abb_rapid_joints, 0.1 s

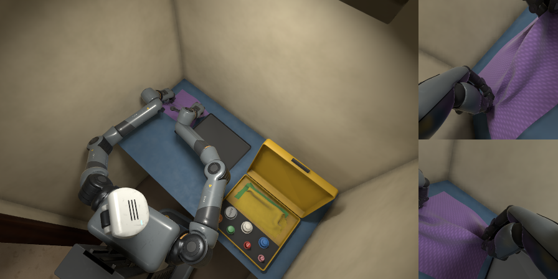R joints 88 7 -94 58 53 -56 96, 688 167 57, 6 15 -99, 99 -10 5, 0, tips 17 41 122, 24 55 124, 6 58 123, -14 43 57. L joints 34 49 -30 81 44 -54 8, 704 358 16, 8 14 -99, -97 24 -4, 0, tips 17 -50 121, 24 -57 123, 6 -39 120, -14 -43 56. Torso joints 591. Camera 102 -263 1261, 37 21 -91, 49 -87 0
T_ROB_R: MoveAbsJ [87.7,7.4,-94.4,58.4,53.3,-56.3,96.2], vmax, fine, tool0;
T_ROB_R: g_MoveTo 0.0;
T_ROB_R: Set_thumb [17.3,40.7,122.1];
T_ROB_R: Set_index [24.2,55.1,124.4];
T_ROB_R: Set_middle [5.6,57.6,122.5];
T_ROB_R: Set_ring [-13.5,42.6,56.6];
T_ROB_L: MoveAbsJ [33.8,49.3,-29.7,80.5,44.2,-54.4,8.3], vmax, fine, tool0;
T_ROB_L: g_MoveTo 0.0;
T_ROB_L: Set_thumb [16.8,-50.1,121.2];
T_ROB_L: Set_index [24.4,-56.6,123.3];
T_ROB_L: Set_middle [5.6,-38.6,119.5];
T_ROB_L: Set_ring [-13.6,-42.9,56.1];
Set_torso [590.9];

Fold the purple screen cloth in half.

T_ROB_R: MoveAbsJ [88.0,7.7,-94.1,59.0,53.5,-56.8,96.1], vmax, fine, tool0;
T_ROB_R: Set_thumb [21.3,69.3,107.1];
T_ROB_R: Set_index [23.2,37.6,116.3];
T_ROB_R: Set_middle [5.6,46.3,117.4];
T_ROB_R: Set_ring [-13.3,42.0,56.8];
T_ROB_L: MoveAbsJ [34.0,49.0,-29.9,79.9,44.1,-54.2,8.2], vmax, fine, tool0;
T_ROB_L: g_MoveTo 0.5;
T_ROB_L: Set_thumb [21.5,-76.7,105.5];
T_ROB_L: Set_index [23.3,-43.6,117.9];
T_ROB_L: Set_middle [5.6,-31.1,114.5];
T_ROB_L: Set_ring [-13.4,-42.3,56.6];
